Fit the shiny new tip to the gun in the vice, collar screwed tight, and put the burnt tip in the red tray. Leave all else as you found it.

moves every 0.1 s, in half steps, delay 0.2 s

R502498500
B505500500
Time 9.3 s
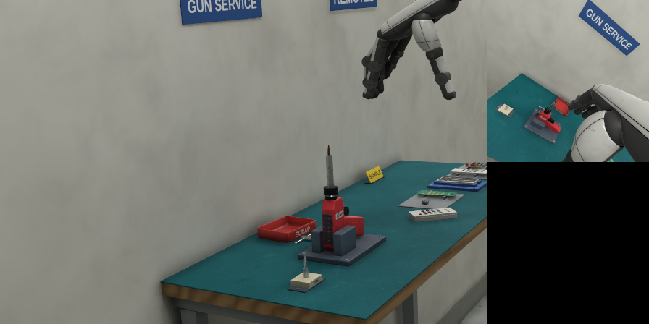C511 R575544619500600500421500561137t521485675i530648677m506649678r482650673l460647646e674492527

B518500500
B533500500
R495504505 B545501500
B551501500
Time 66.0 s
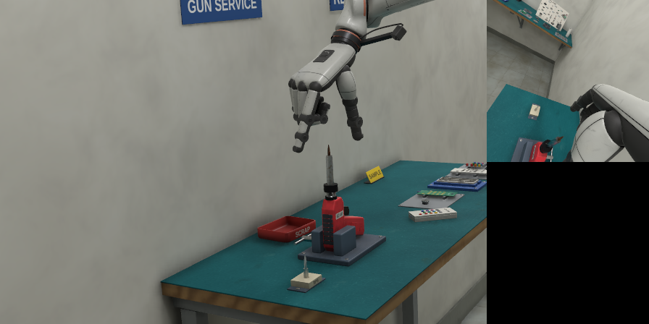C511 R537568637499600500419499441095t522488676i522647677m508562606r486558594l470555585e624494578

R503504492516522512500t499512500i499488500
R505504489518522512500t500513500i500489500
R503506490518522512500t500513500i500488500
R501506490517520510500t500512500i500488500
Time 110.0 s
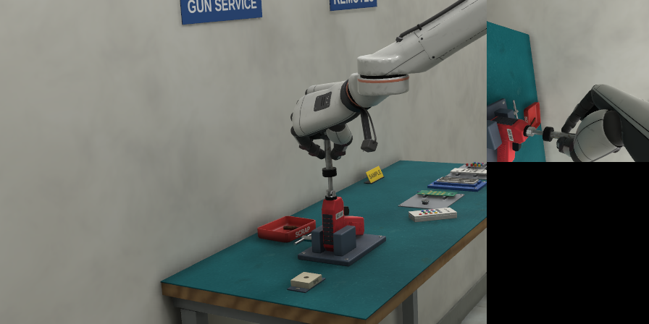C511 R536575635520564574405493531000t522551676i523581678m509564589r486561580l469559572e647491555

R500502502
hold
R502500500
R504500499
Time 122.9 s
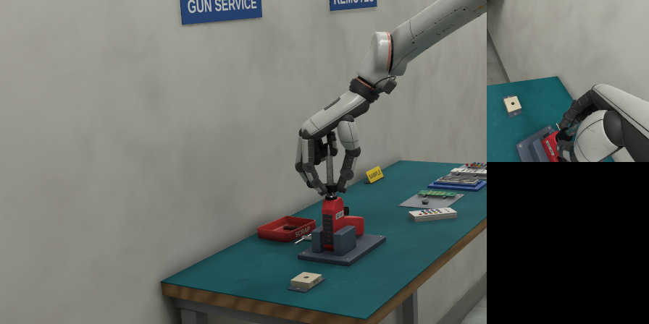C511 R537593637501600499401501511019t521546676i533585677m509586677r486558581l469559573e632491567

R500498498502542500500t503525491i498488496m500489495r499502499
R500498498502538500500t504527491i498487496m500488495
R500498498502536500500i498486496
R500498498502534500500
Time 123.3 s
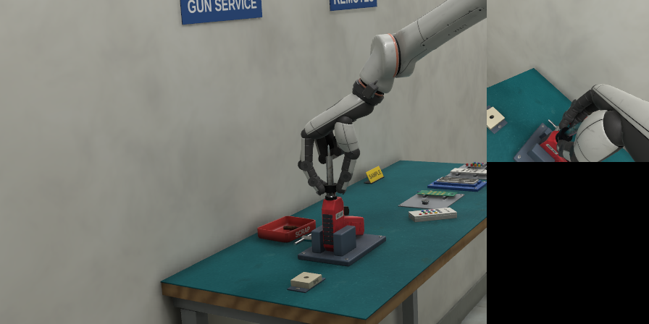C511 R537593637500600499412500548019t520546676i533585677m509586677r485561580l469560572e638490559

R499498496502532498500
R499498496502532498500
R500498498502534500500t504525491i497488495
R502498498500534500500
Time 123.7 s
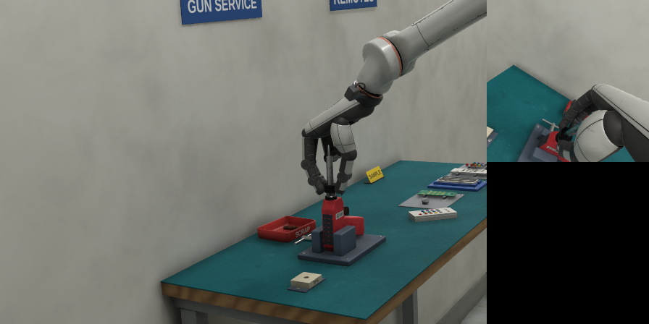C511 R537593637500600499427500569018t520546676i534585678m509586677r485561580l469560572e639490557

R500498498500538498500t504524492i498489496m499489496
R500498498502544498500t504525492i498487496m499488495
R500498498502554498500t504527491i498486496
R500498498502564500500i497486495m500487494
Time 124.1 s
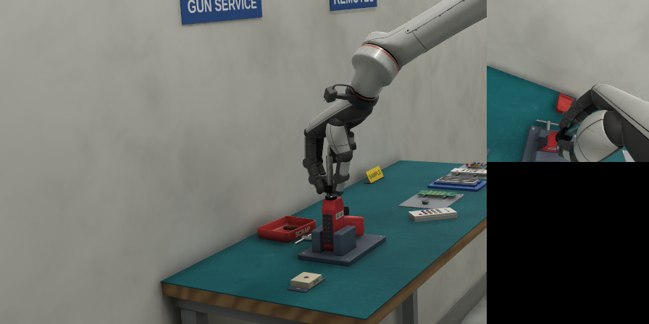C511 R537593637500600499446501584019t521546676i534586677m508586677r485561580l469560572e639490558

R500498498502576498500t503526491
R500498500500590498500t503525492m500488495
R498498500500596498500t503524492
R500498500502600498500
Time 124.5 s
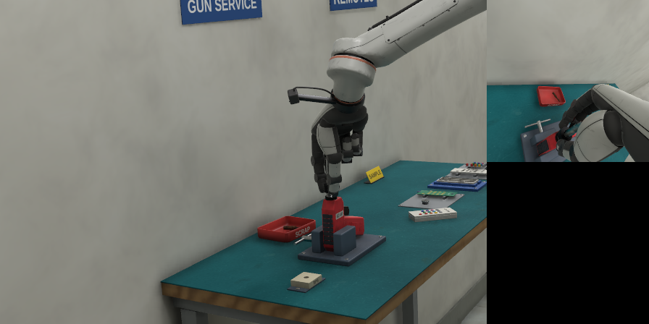C511 R537593637499600499504501600018t521547676i534586678m509586677r485561580l469560572e629491562

R500498500499604496500t503524492i498487496m499489496
R500498500499608496500
R500498502500608498500
R502498502500608498500t502523493i498488496m500490496
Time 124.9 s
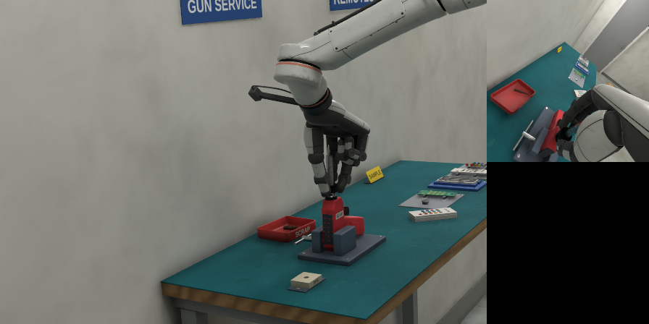C511 R537593637499600500573500568018t522546676i534586678m508586677r485561580l469560572e608498571

R502498502498608498500t502521493m500491496
R502498502498608500500i498489496
R502498500498608500500t501520493m500492496
R502498500498608500500t501519494i498490497
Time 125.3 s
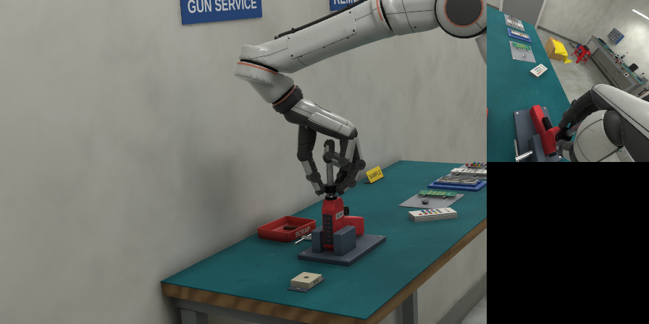C511 R537593637500600501600500495019t521546676i534586678m508586677r485561580l469560572e592509583

R502498500498600500500
R504498499498592502500t502523492i497488496m500490496
R504498499498576502500
R504496499498556502500
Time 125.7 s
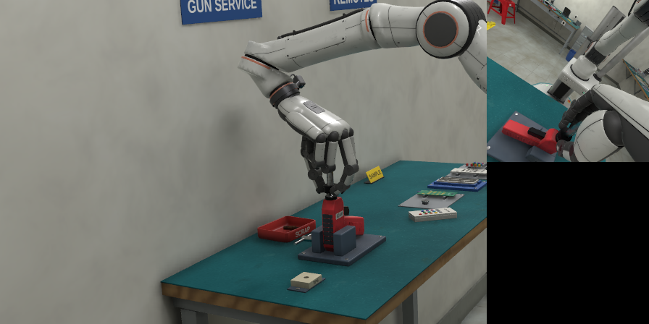C511 R537593637501600501569500427019t521546676i534585678m509586677r485561580l469560572e591516595

R502496498498532502500
Rt503524492
R502496498500502502500
hold
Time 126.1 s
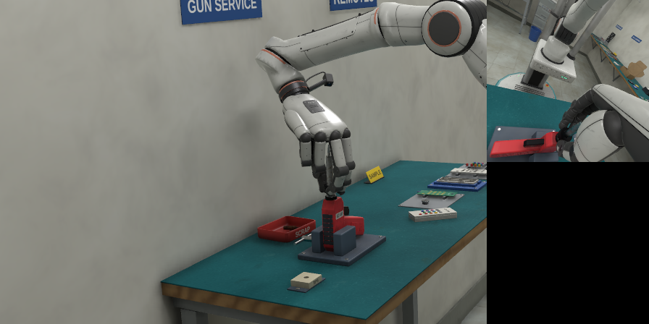C511 R537593637501600500547499412019t521546676i533585678m509586677r485561580l469560572e594515597

hold
Rt502520494i498490497m500492497
R502498498500498500500t501509498i499496499m500496499
R502498498500496500500t500499500i500501500m500501500
R502498498500490500500t500499500i500501500
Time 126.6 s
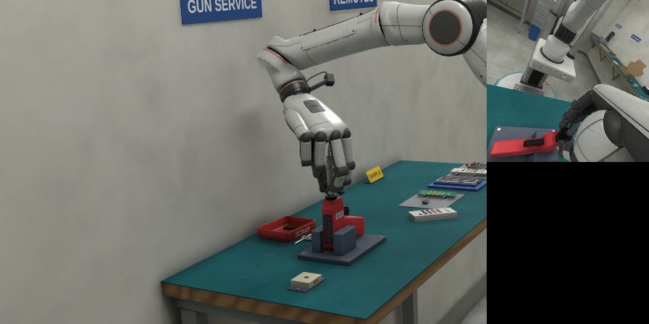C511 R537593637500600500547500412019t521545676i533586678m509586677r485561580l469560572e594515597

R502498498500474500500t500499500i500502500m500502500
R502498500500452500500t500499500i500502500m500503500
R502498498500428500500t499496500i500505500m500505500r500500501l500500501
R502500498500410500500t499495500i500505500m500505500r500498506l500500504
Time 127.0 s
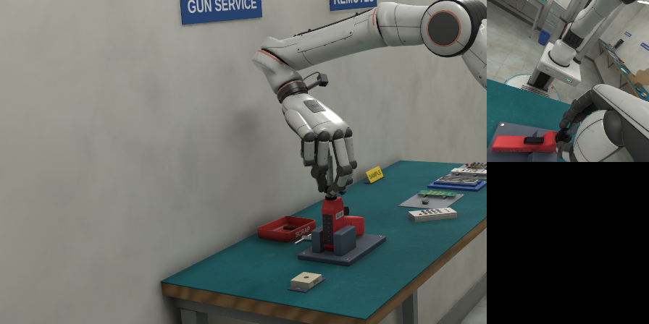C511 R537593637500600500564500423024t521543677i533588678m509588677r485561580l469560572e592516595

R502500498500400498500t500496500m500504500r500498505l501497507
R502498500502394498500t500499500i500502500r500498509l502496508
R502498500502392500500i500501500l501497506
R502496500502394500500r500499507l500500502
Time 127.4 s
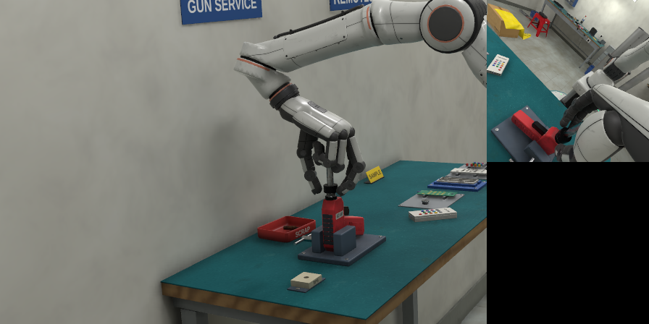C511 R537593637499600499597500476034t521538677i533593678m509593677r485559585l469558578e591513589

R502496498502392500500r500500503l500500503
R502496498502390500500r500500503
R502498498502394500500r500500502
R502498500502396502500l501500501
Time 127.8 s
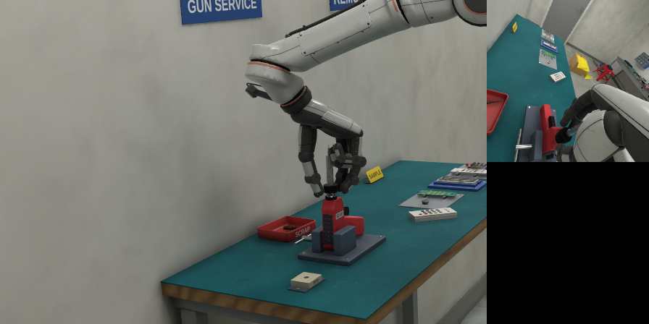C511 R537593637500600499578501562034t521539677i533594678m509593677r486558592l469556583e605499573

R502498498500398502500
R504496497500400502500
R504498497501402504500
R504498497501406504500
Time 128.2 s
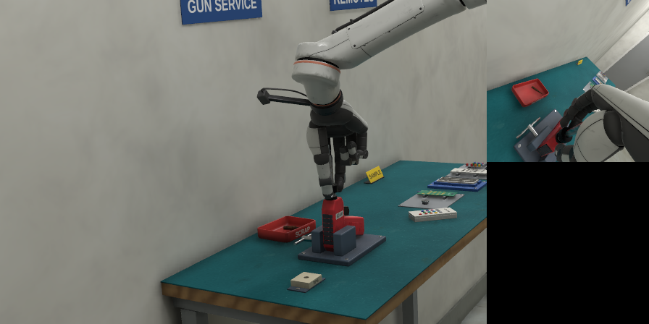C511 R537593637501600498522501598034t521539677i533594678m509594677r486558594l470556584e620493566

R502496500501422504500
R502496500501434504500
R502498502501446504500
R502498502501454504500
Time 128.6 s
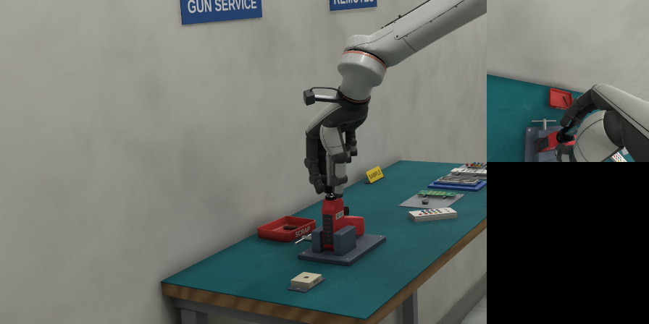C511 R537593636502600499453502588034t521539677i533594678m509594677r486558594l470556584e637490559

R502496502501462504500
R502496502500466502500
R502498502498468502500
R502500502498468502500
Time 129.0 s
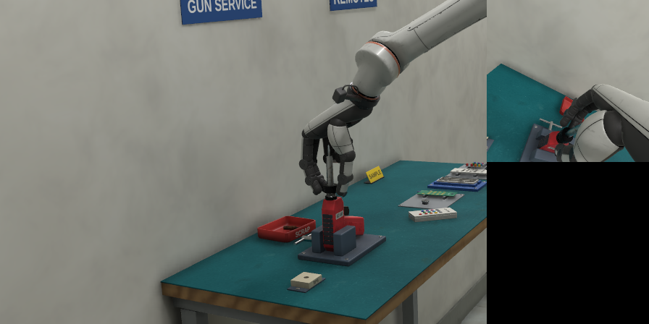C511 R537593636501600500430501572034t521539677i533594678m509594677r486558594l470556584e639490557

R502498502498468502500
R502498502498468502500
R502498502498466502500
R502500500500462502500
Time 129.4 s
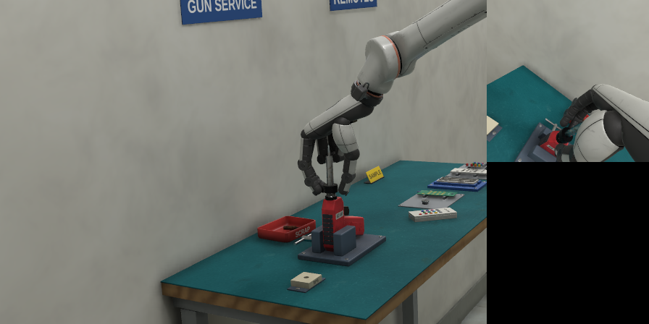C511 R537593637501600500413501550034t521539677i533594678m509594677r486558594l470556584e638490559

R500500500500456500500
R500498500498452500500
R502498502498446500500
R502500502498438500500
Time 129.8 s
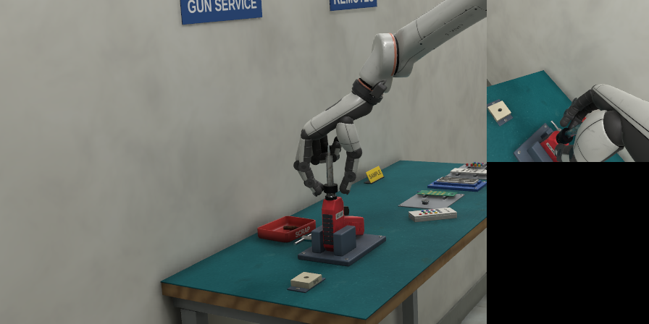C511 R537593636501600500402500519034t521539677i533594678m509594677r486558594l470556584e634491563

R500500502498432500500
R502500502498422500500
R502500502496416501500
R502502502496412499500
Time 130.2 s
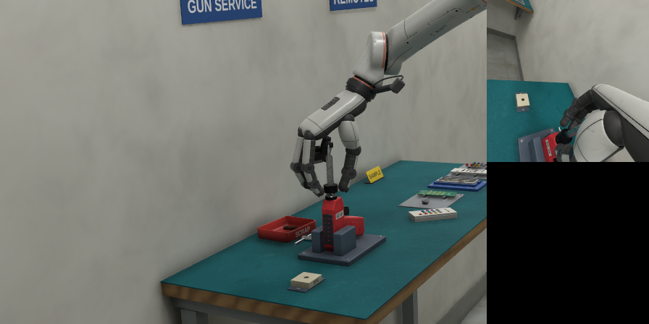C511 R537592637500600501403500476034t521539677i533594678m509594677r486558594l470556584e629492571

R502502502497412496500
R502500500497414496500m500501501
R502500500497426496500
R502502500497444496500
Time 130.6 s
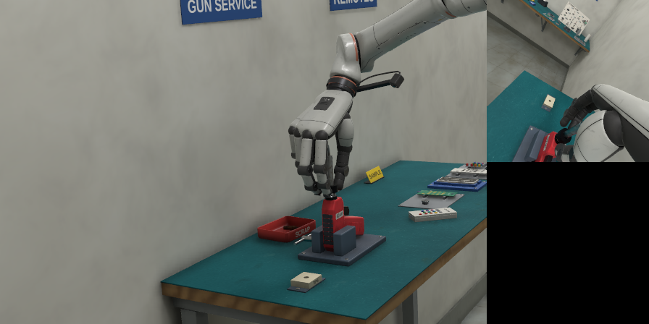C511 R537592637499600501439500421034t521539677i533594678m509594677r486557594l470556584e617499586

R502502500497470496500
hold
hold
hold
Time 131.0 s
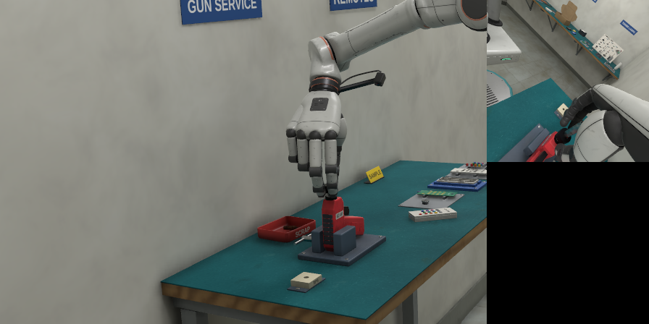C511 R537593637499600500469499405034t521539677i533594678m509595678r486557594l470556584e609505594

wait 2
Rt500505500i500495500m500494500
hold
Rt500505500i500495500m500494499
R502498500500502500500t501500500i500499500m500499499
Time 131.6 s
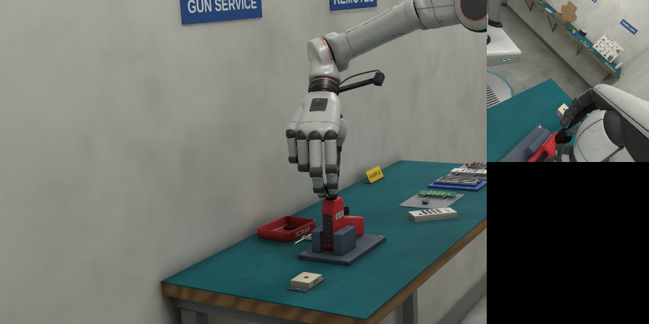C511 R537593637500600499468500405033t521539677i533593678m509594678r486557594l470556584e608506594

R502498500500506500500t501507498i500498499m500497498r500500498l500500499
R504498497502510500500t502517495i499493498m500493497r500500496l501500496
R504498497502530500500t503528491i498488496m499488495r500500496
R502496498500552500500t503528490i498488496m499488495r500500496l501501496
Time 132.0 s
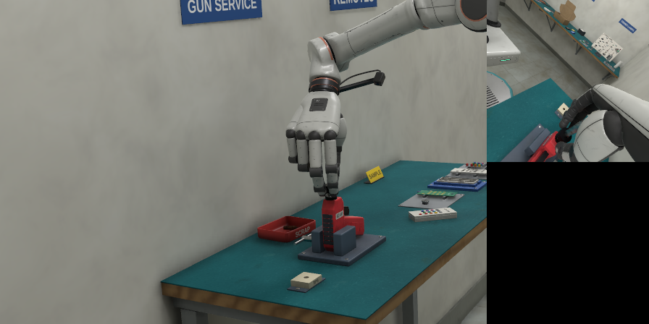C511 R537593637500600500466500406023t521544676i533588678m509587677r486558593l469556584e609505594

R502496498500572502500t504529490i498488496m499488495r500500496l501501496
R502496498502586502500i498487496r500501496
R501496496502588502500r500501496l500501497
R501496496503588504500r500501496l500501497
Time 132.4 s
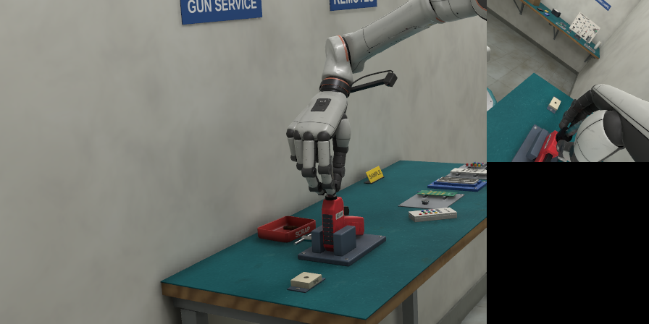C511 R537593637501600499436500423019t520546676i533586677m508585676r486557588l470557579e615500589

R502496498505584503500
R502496498504580501500r500501496l500501497
R501496496504568501500
R501496496504562501500
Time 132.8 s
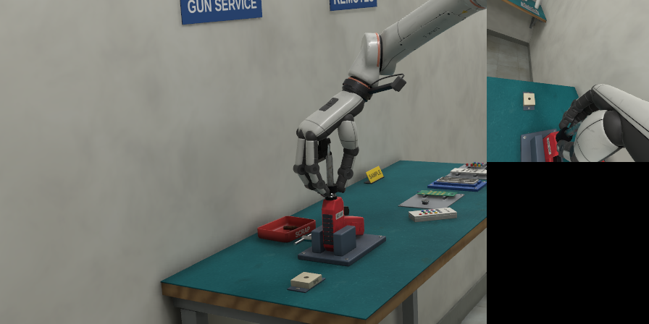C511 R537593637501600499401501486019t520546676i533586677m508585676r486558583l470558575e630492570

R502496498504554501500t505528490r499502498l500501499
R502496498502550500500
R500496498502544500500
R502496498504538499500
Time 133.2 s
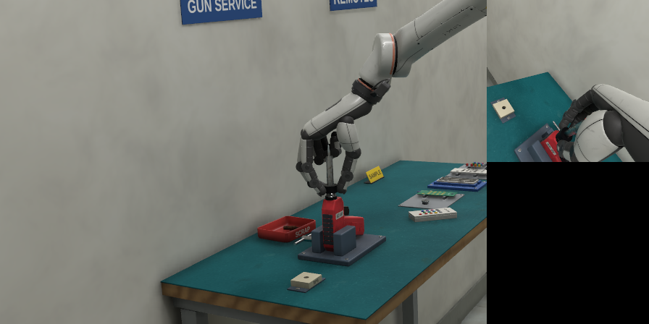C511 R538593637500600499405501530018t520546676i533586677m508586676r486560580l469559573e636491561

R502496498504536499500
R500498498502534500500
R500498498502532500500
R502496498502532500500
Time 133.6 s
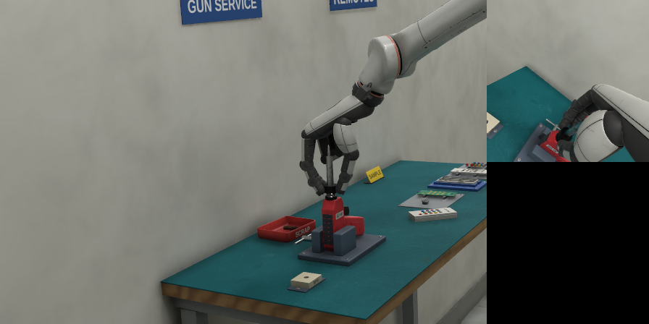C511 R537593637500600500418500557018t520546676i533586677m508586676r485560580l469560573e639490558

R500496498500532498500
R500498498500536498500
R500498498502540498500
R502498498502544498500
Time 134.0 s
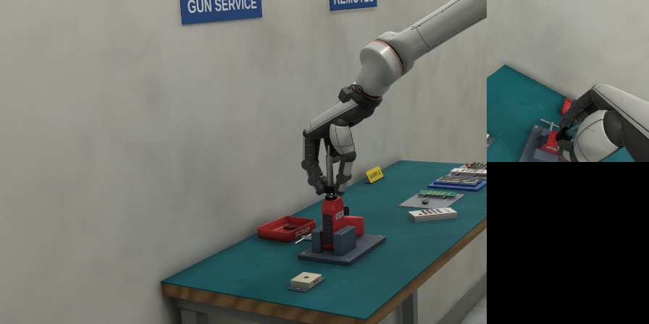C511 R537593637500600499434501575018t520546676i533586677m508586676r485560580l469560573e639490557

R500498498502554498500
R500498500502562500500
R500498500502576500500
R500496500500590498500
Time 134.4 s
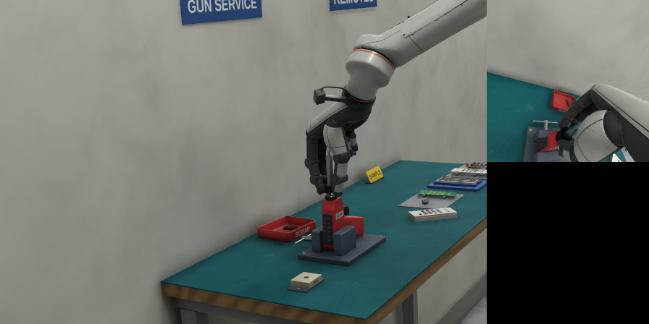C511 R537593637500600500466500594018t521547676i533586678m508586676r485560580l469560573e636490559

R500496500500598498500
R500498500499600496500
R500496502499602496500
R500496502500604498500
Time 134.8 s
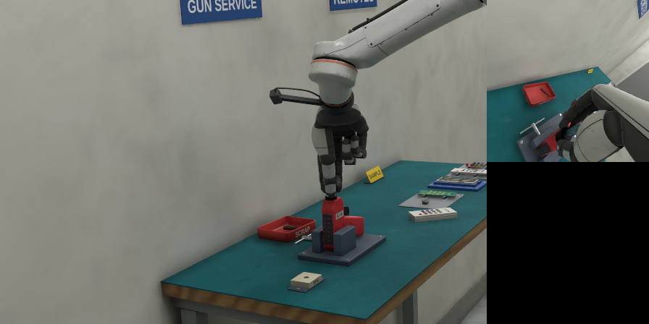C511 R537593637499600500533500595018t521546676i534586678m508585676r485560580l469560573e618494566

R502496502500606498500
R502496502498606498500
R502498502498608498500
R502496502498608500500
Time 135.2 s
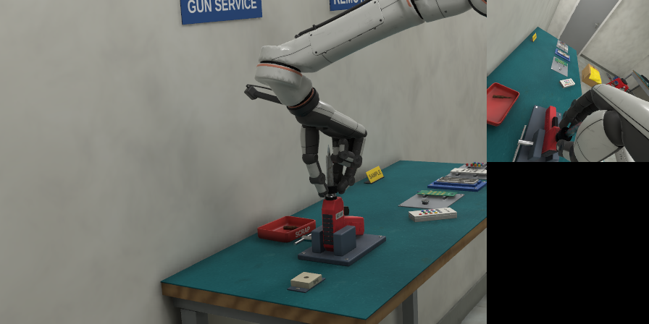C511 R537593637500600501590500543018t521546676i534586678m508585676r485560580l469560573e598504577

R504496501498606500500
R504498501498608500500
R504496501500602502500
R504496499500596502500
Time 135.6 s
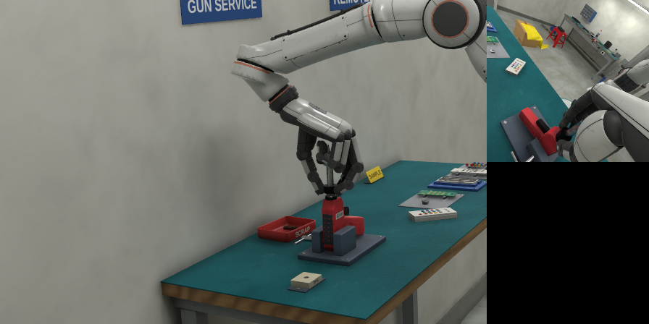C511 R537593637501600501594500465018t521546676i533586678m508585676r485560580l469560573e590514590

R504496499498578502500
R504496499498554502500
R504496499498530502500
hold
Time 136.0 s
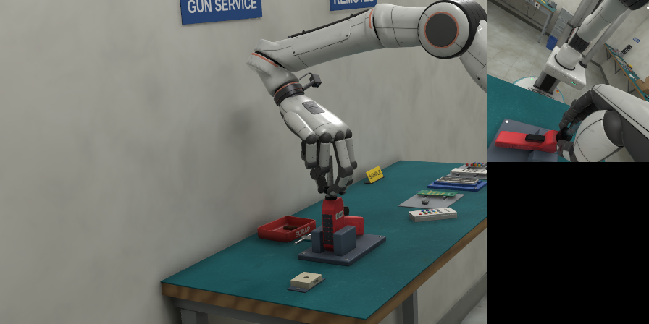C511 R537593637501600501558500418018t521546676i533586677m508585676r485560580l469560573e592516596

hold
Rt504522493i498489496m500491497r500501499
Rt502509498i499496499m500496499
R504496497500496502500t500499500i500501500m500501500r500499500
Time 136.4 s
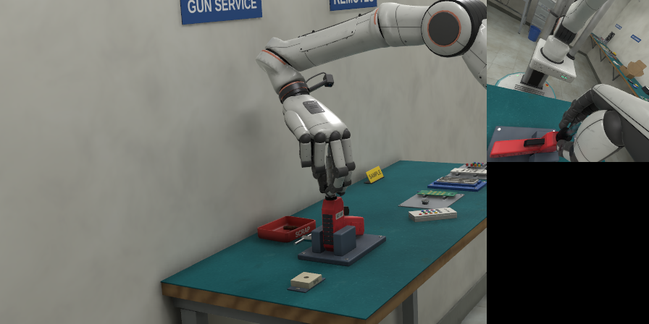C511 R537593637501600500547499412019t521546676i533586677m508585676r485561580l469560573e594515597

R504496497500490502500t500499500r500499500
R502496500500474500500t500499500i500502500m500502500
R502498500500452500500t500499500i500503500m500503500
R500500498500428500500t500497499i500505500m500505500r500500501l500499501
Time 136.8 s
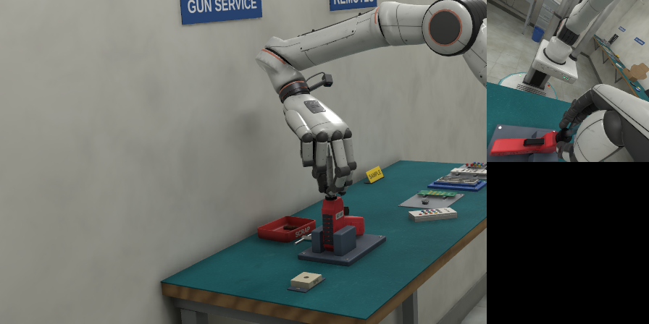C511 R537593637500600500552500414023t521543676i533587678m508587677r486560580l469560572e594515597

R502500498500410500500t500496500i500505500m500506500r500498506l501497504
R502498498502398498500r500499505l502496506
R502498498502394498500m500502501r500498510l501499506
R502498498502392498500r500499507l500499503
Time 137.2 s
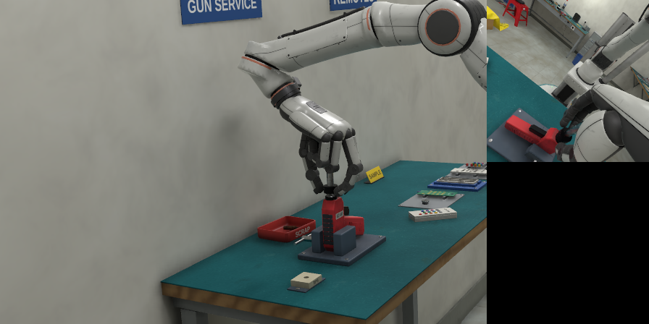C511 R537593637499600499594501466033t521539676i533593678m508593677r486558584l469557576e591513589

R502498500502392498500r500499506l500500502
R502496500502394500500r500500503l500500502
R500496498500392500500m500501500r500500502l501500502
R502496498500392502500r500500502l501500502
